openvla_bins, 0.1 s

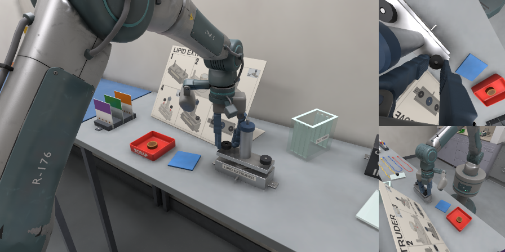R 91 48 738, 4 88 47, -99 -2 12, 28. Camera 473, -4 -88 -47

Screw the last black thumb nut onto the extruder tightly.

127 128 127 126 108 119 108
